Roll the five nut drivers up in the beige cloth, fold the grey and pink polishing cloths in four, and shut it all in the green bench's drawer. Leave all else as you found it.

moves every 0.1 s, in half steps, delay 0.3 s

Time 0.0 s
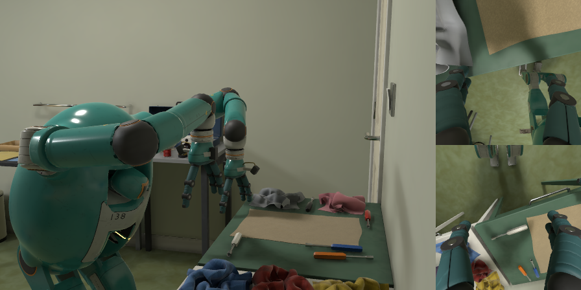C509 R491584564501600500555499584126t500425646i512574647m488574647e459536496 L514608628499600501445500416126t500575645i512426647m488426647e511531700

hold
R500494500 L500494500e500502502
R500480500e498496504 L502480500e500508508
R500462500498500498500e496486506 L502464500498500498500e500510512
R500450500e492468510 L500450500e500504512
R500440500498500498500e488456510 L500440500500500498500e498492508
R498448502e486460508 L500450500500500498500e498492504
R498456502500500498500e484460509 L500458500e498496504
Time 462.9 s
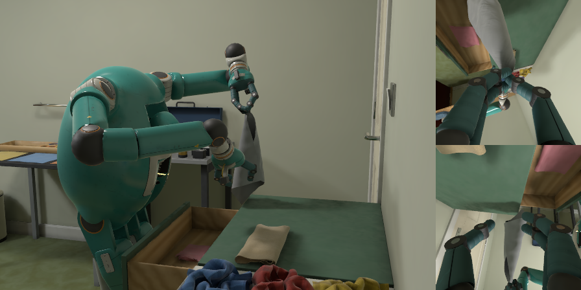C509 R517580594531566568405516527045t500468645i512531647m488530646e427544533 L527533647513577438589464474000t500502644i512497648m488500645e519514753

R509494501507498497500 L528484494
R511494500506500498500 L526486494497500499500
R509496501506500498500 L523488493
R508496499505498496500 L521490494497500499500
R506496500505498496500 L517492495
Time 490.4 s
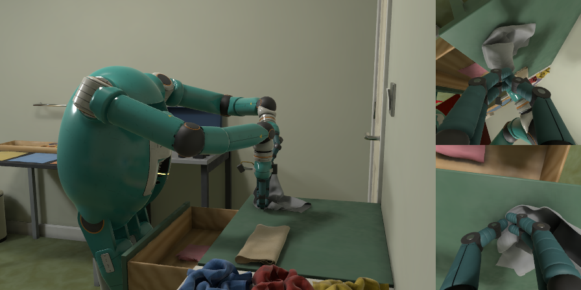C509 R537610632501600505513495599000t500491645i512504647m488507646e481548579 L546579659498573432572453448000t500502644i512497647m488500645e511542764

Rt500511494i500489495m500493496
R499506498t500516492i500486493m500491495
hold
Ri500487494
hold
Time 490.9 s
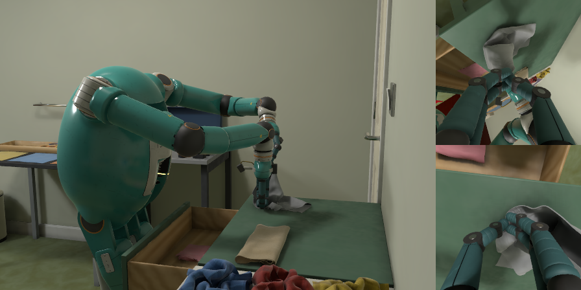C509 R537610632501600505513495599000t500492646i512503648m488501646e481548579 L546580659498573432572453448000t500502644i512497647m488500645e511542764

Rt500510495
R500504500
R500506500
hold
hold
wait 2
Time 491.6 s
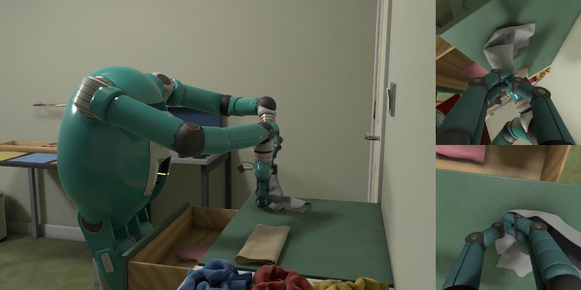C509 R537610632501600505513495599000t500497644i512499646m488499645e481548579 L546579659498573432572453448000t500502644i512497647m488500645e511542764

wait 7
R500498500 L502498499
R499494498
R499488498
R500482500
R499480498
R499482496t500510495m500494497
R498482494
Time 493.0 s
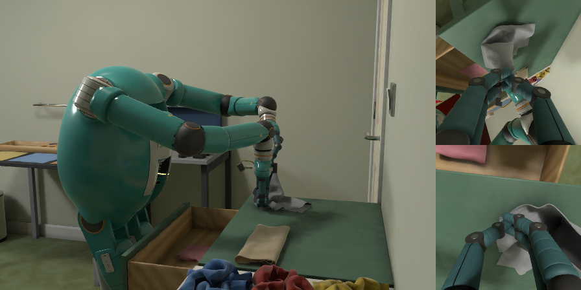C509 R537608632501600505513495599000t500497644i512499646m488499645e481547578 L546579659498573432572453448000t500502644i512497647m488500645e511542764

R498482494
R498482494
R498482494t500499501i500503500m500503501
R498486494
R499490496i500503500
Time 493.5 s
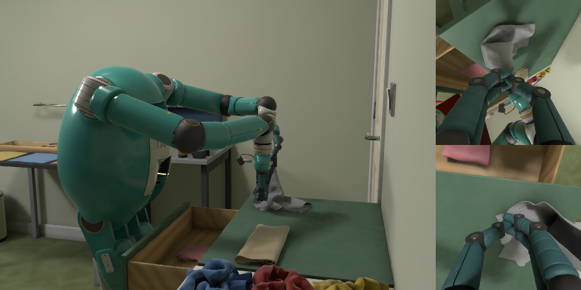C509 R536603630501600505513495599000t500497644i512499646m488500645e481545577 L546579659498573432572453448000t500502644i512497647m488500645e511542764

Rt500498500i500502500m500502501
Ri500502500m500502501
R500500500
Rt500499500i500501500m500502500
hold
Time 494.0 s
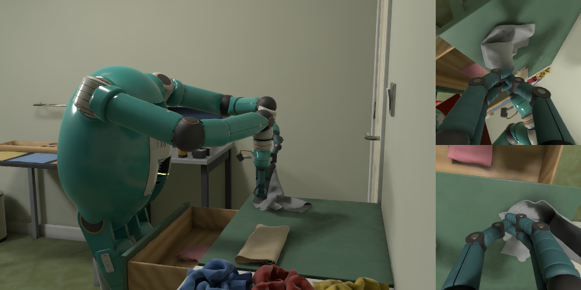C509 R536600629501600505513495599000t500496644i512503646m488502646e481544576 L546579659498573432572453448000t500502644i512497647m488500645e511542764

hold
R500504500t500499500
hold
R500504500
Rt500498500m500502501
hold
Ri500502500
Rt500496501i500504501m500505502
R501500502500498500500t500487502i500513502m500514503
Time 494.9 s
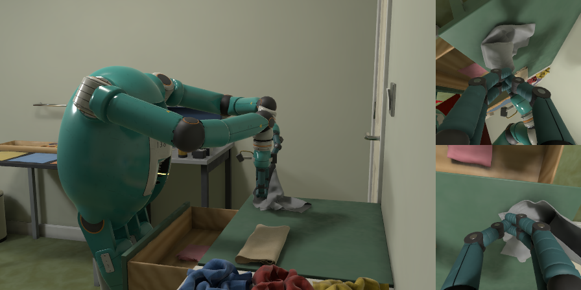C509 R536601629501600505513495599000t500496643i512502646m488502645e481544576 L546579659498573432572453448000t500502644i512497647m488500645e511542764

R501502504t500477502i500522502m500524502
R501502504500498500500t500478501i500522501m500523501
R500504504500498500500t500486500i500515500m500515500
R500504506500496500500m500507500
R500504506t500499500
R502502506500498500500i500500499m500500499
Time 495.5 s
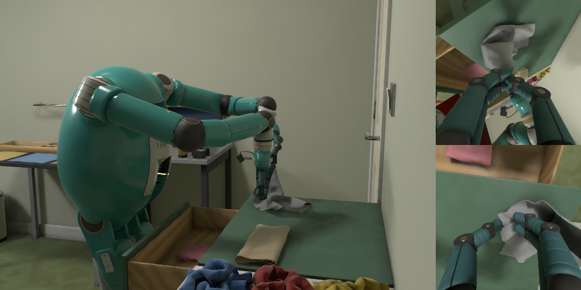C509 R536601630501600505512495599031t500475645i512522647m488524647e481544576 L546579659498573432572453448000t500502644i512497647m488500645e511542764

R501502504500496500500t500501500
R501504504i500499500m500499500
R501504504500498500500m500499500
R501502504t500501500
Rm500499500
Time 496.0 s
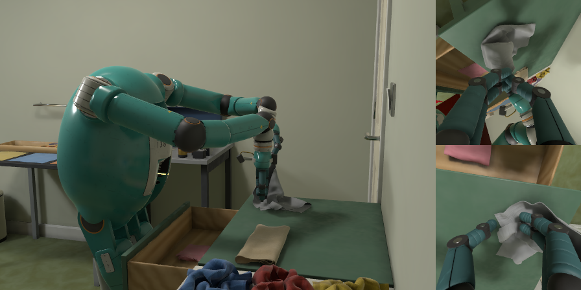C509 R536602632500600505508495600037t500472645i512526646m488527647e482544578 L546579659498573432572453448000t500502644i512497647m488500645e511542764

R501500502
hold
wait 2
R499504503t500498501i500502500m500502500
R500510506 L500500500499500498500
R501514508t500498500 L500502500
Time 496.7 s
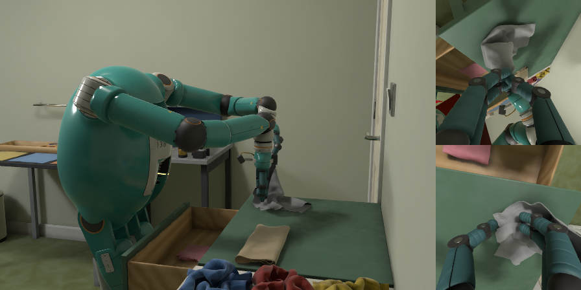C509 R537603632500600505508495600035t500473645i512526647m488526647e482544578 L546579659498573432572453448000t500502644i512497647m488500645e511542764

R499514509497502499500 L500506500
R498516507 L500508500
R500518506500500500500 L500508500
R501516504 L499506498
R501512502 L499504498
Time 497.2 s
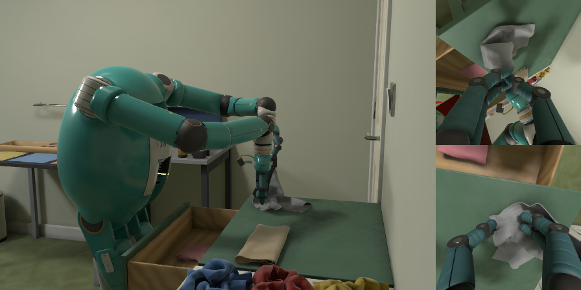C509 R537606634501600504508496600039t500471645i512528647m488528647e482546580 L546580659499573431571452448000t500502644i512497647m488500645e511542764

R500508500 L500502500
hold
hold
hold
hold
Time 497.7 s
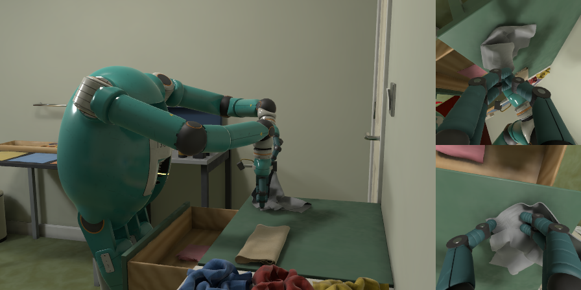C509 R537609635501600504508496600040t500471645i512528647m488528647e482547581 L546581658499573431571452448000t500502644i512497647m488500645e511543764

hold
L501502502
hold
L500502500
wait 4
R500504500
R500506500
R500506500
R500506500
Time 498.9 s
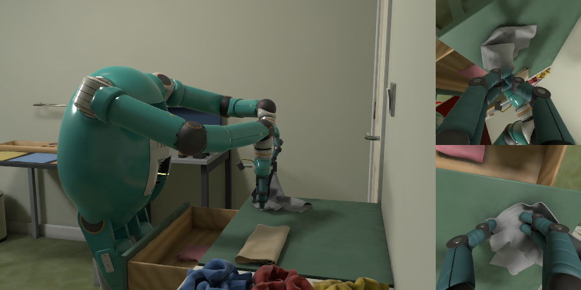C509 R537609635501600504508496600040t500471645i512528647m488528647e482548581 L546582658499573431571452448000t500502644i512497647m488500645e511543764

R500508500
R500508500
hold
hold
Rt500500501
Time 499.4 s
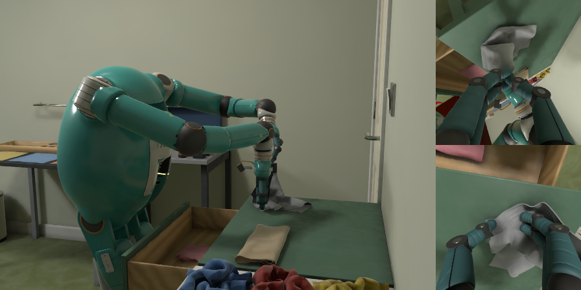C509 R537610635501600504508496600039t500471645i512528647m488528647e482548581 L546581658499573431571452448000t500502644i512497647m488500645e511543764

Rm500501500
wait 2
Rt500505500i500494500m500495500
R498506501
hold
R500504500t500505500i500494500m500495500
Ri500494500m500495500
Rt500504500i500494500m500495500
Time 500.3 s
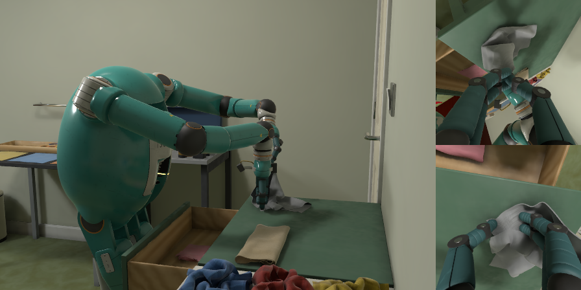C509 R537610635501600503508497600034t500473645i512524647m488526647e482548582 L546582658499573431571452448000t500502644i512497647m488500645e511543764

Rt500504500i500494499m500495500
Rt500504500i500494499m500495500
R500506500t500504500i500494500m500495500
Rt500504500m500495500
Rt500504500i500496500m500495500
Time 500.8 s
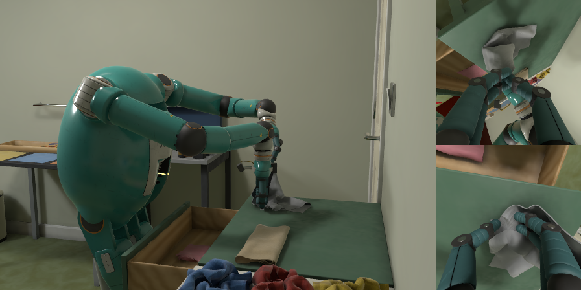C509 R537610635501600504508496600021t500479645i512516647m488519647e482548581 L546581658499573431571452448000t500502644i512497647m488500645e511543764

Rt500504500i500495500m500495500
Rt500504500i500495500m500495500
Rt500504500i500495500m500495500 L500500500
Rt500504501i500494500m500495500
Rt500504500i500494500m500495500
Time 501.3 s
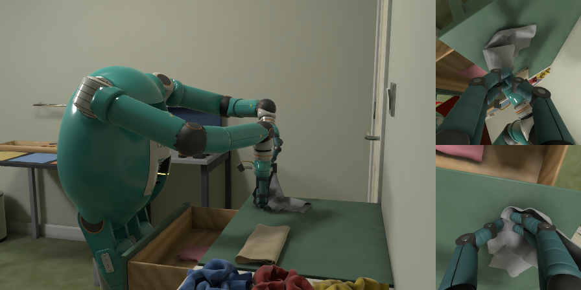C509 R537610635501600504508496600010t500484645i512510647m488514647e482548581 L546581659499573431571452448000t500502644i512497647m488500645e511543764

Rt500505500i500494500m500495500
Rt500506500m500495500
Rm500494500
R499506498t500501499i500498499m500494499
Rm500493499
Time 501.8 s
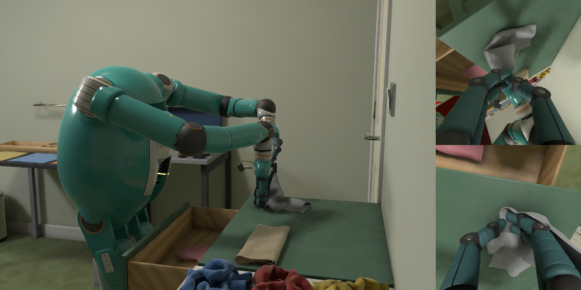C509 R537610635501600504508496600000t500489646i512503648m488509647e482548581 L546581659499573431571452448000t500502644i512497647m488500645e511543764

R497506499t500507497i500494497m500495498
Rt500512496i500491496m500493497
Rt500517493i500488494m500491495
Ri500487494m500491495
R499506498
hold
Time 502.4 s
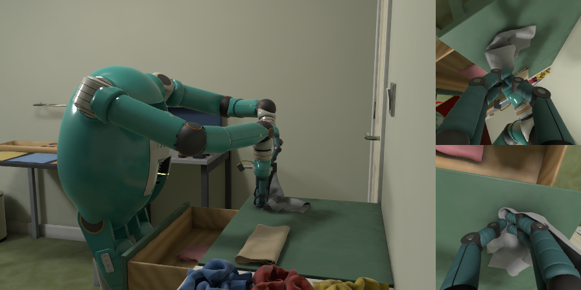C509 R537610635501600504508496600000t500490646i512503648m488504647e482548581 L546581659499573431571452448000t500502644i512497647m488500645e511543764

hold
hold
hold
hold
R500508500
hold
R499506498
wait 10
R500498500
R499496498
R499492498
R500486500
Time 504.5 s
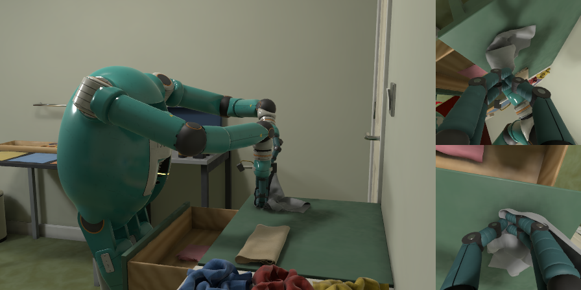C509 R537610635501600504508496600000t500490646i512503648m488504646e482548581 L546581659499573431571452448000t500502644i512497647m488500645e511543764

R500480500
R499480498
R499480496
R498478494
R498478494
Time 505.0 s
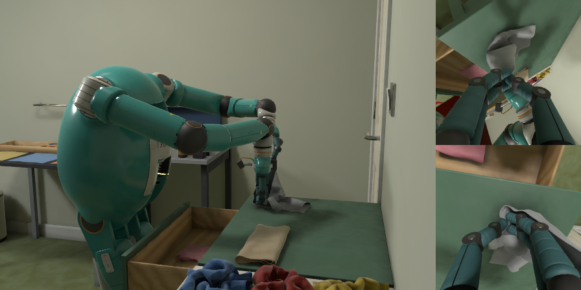C509 R537606635501600504508496600000t500491646i512503648m488504646e482546580 L546581659499573431571452448000t500502644i512497647m488500645e511543764

R498478494
R497480493
R496480491
R496482491
R497482488
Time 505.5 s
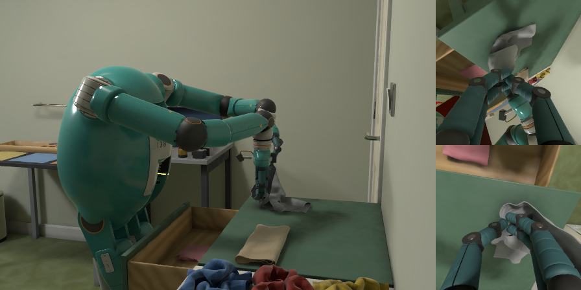C509 R536600633501600504508496600000t500491646i512503648m488504646e482543578 L546581658499573431571452448000t500502644i512497647m488500645e511543764

R497482488
R496482489
R496484491
R498486490
R497488493
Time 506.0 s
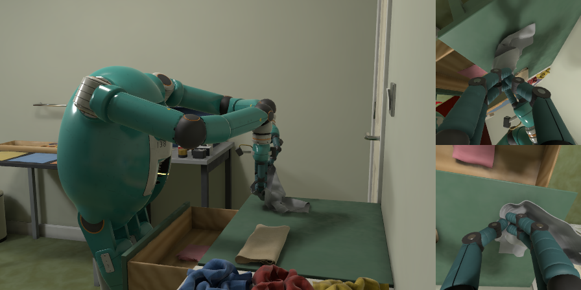C509 R535595630501600504508496600000t500491646i512503648m488504646e482541575 L546581658499573431571452448000t500502644i512497647m488500645e511543764

R498492494
R499496498
hold
hold
R500500500
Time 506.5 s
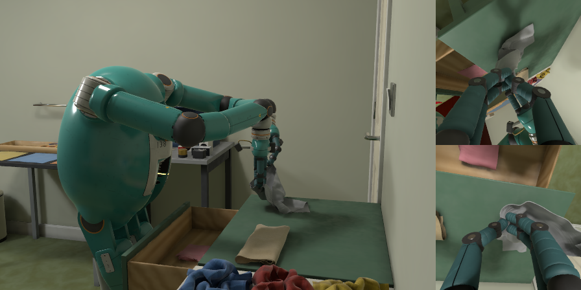C509 R535592628501600504508496600000t500491646i512503648m488504646e481540574 L546581658499573431571452448000t500502644i512497647m488500645e511543764

hold
R499498498500502500500 L500496500
R499494496502506499500 L500490500
R499492496502508499500 L498488501
R498492494502508499500 L498492501
R498492494502508499500 L498492501
R498490494504510499500 L498490501
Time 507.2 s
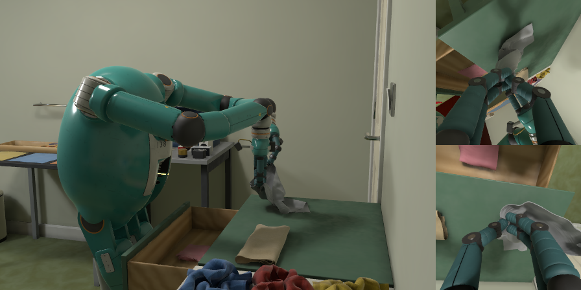C509 R535591628501600505511495599000t500491646i512503648m488504646e481540573 L546580659499573431571452448000t500502644i512497647m488500645e511542764

R495488493504512499500 L497488499
R495488493504512499500 L496486500
R497486493504512499500 L496486501
R496486491504514499500 L498486501
R496484491504516499500 L498484501
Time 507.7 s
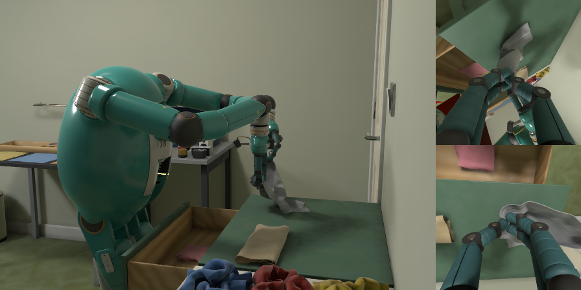C509 R534588626503600507519493598000t500491646i512503648m488504646e480540570 L545578659499573431571452448000t500502644i512497647m488500645e511541764

R496482489503516497500 L496484501
R494482490503516497500 L496484501
R494482491504518499500t500515493 L496482501
R496482491504518499500 L496482501
R496482491504516499500 L496482501
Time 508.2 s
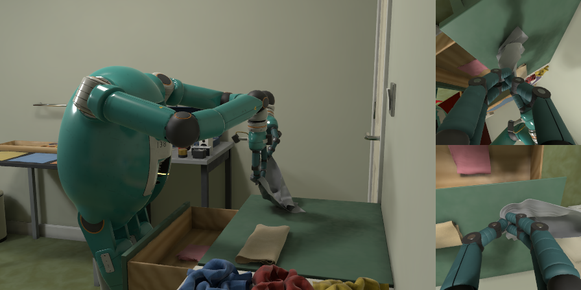C509 R533584624506599510533488594000t500491646i512503648m488504646e477539566 L544573659499573431571452448000t500502644i512497647m488500645e511539765

R496484489504516499500 L498484501
R496482489506518498500 L498484501
R494482490506518498500 L496484501
R494482491504516499500 L496482501
R496482491504516499500 L496482501
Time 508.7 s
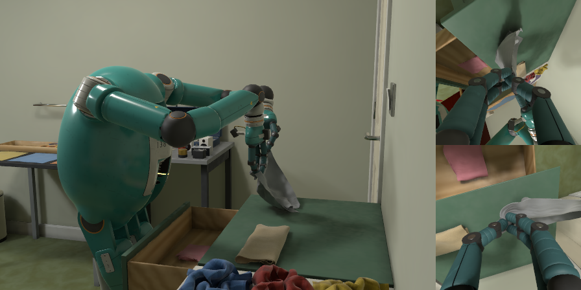C509 R532579621510599513548484586000t500491646i512503648m488504646e474538562 L543568659499573431571452448000t500502644i512497647m488500645e511536765

R496482491504518499500 L496482500
R496482489504518499500 L496482500
R496482489503518497500 L496482501
R494482491506516498500 L496484501
R493478494507516497500 L496484501
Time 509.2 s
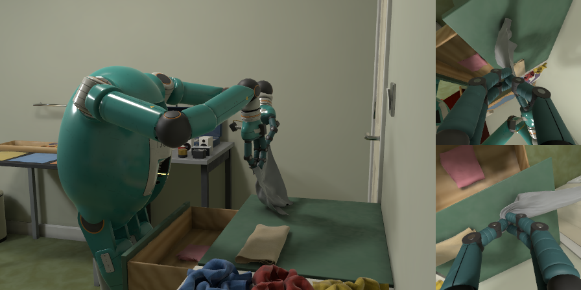C509 R531574619513598515560480578000t500491646i512503648m488504646e472538559 L542564659499573431571452448000t500502644i512497647m488500645e512534766

R493478494507516497500 L496482501
R493478492508514499500 L496482501
R493476494510514498500 L496482501
R493476494510514498500 L496482501
R493476494509516496500 L496482501
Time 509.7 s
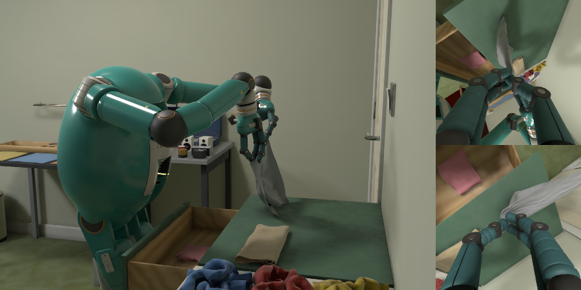C509 R529569617519597518571474566000t500491646i512503648m488504646e470537556 L541559660499573431571452448000t500502644i512497647m488500645e512532766

R492476495509516496500 L496482501
R492476495508514499500 L494482502
R492476495508514499500 L496484501
R493476494510514498500 L496484501
R493478494510514498500 L496484501
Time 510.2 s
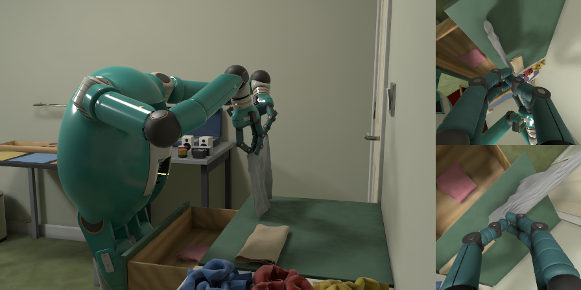C509 R527561615524594524579467551000t500491646i512503648m488504646e466536551 L540554660499573431571452448000t500502644i512497647m488500645e512529767

R493478494507514497500 L496484501
R493480494507514497500 L498484501
R494482496508512499500 L498484501
R494482496508510499500 L499486503
R494484496506510498500 L497488503
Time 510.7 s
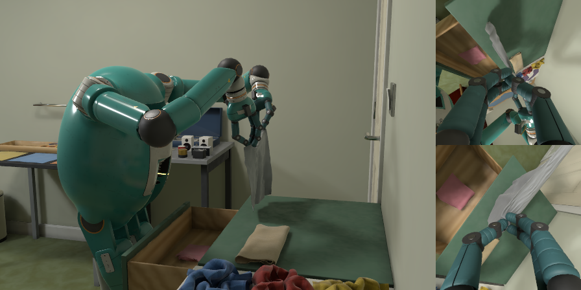C509 R526556614529592528584462539000t500491646i512503648m488504646e463536549 L539550660499573431571452448000t500502644i512497647m488500645e512528767

R494486496506510498500 L496490501t500490495
R497486497506508498500 L497492499
R497488497504506500500 L497492499t500504501i500494501m500497501
R497490499504506500500 L498492501
R499490498504506499500 L498494501t500503501m500497501
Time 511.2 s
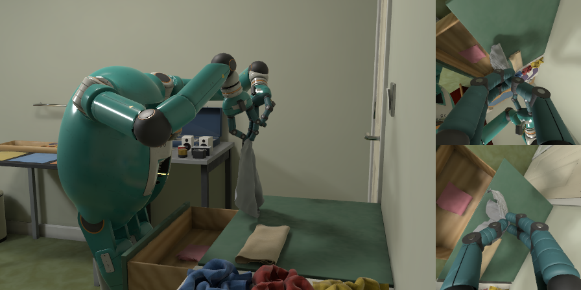C509 R524551612534589531587458526000t500491646i512503648m488504646e460535546 L538546661499573431571452448000t500502644i512502645m488499646e512526767

L500496500t500498499i500499500m500502499
Lt500499499i500498500m500501499
R500500500 Lt500502501i500496501m500499500
hold
Lt500502500m500500501
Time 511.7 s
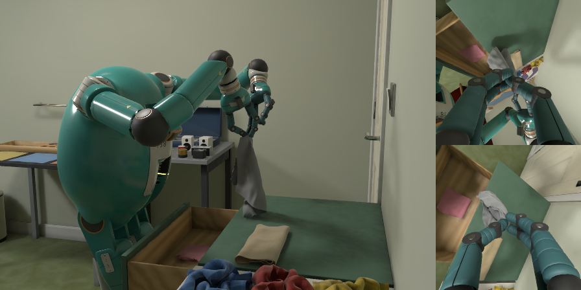C509 R524548612536588532587457522000t500491646i512503648m488504646e460535546 L538545661499573431571452448000t500502644i512500645m488497646e512525767

Lt500503500
Li500496501
R500498500 Lm500500499
Lm500499500
Lt500503500i500495502
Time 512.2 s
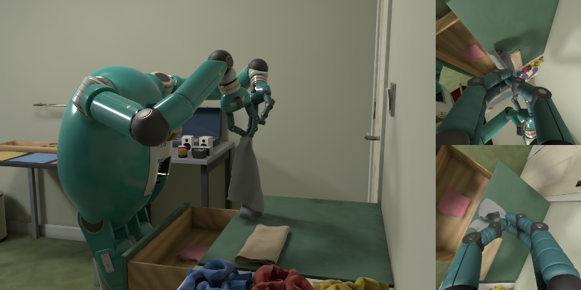C509 R524548612536588532588457522000t500491646i512503648m488504646e460535546 L538545661499573431571452448000t500503643i512500645m488497646e512525767

hold
Li500494502
Lt500503501
Lt500504501
Li500493503
